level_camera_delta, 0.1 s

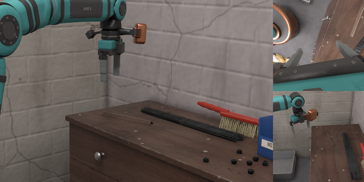R -82 280 1515, 0 100 0, 30 0 95, 110. Camera 511, 1 21 98, 100 -2 0

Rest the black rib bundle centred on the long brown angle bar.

R500500500
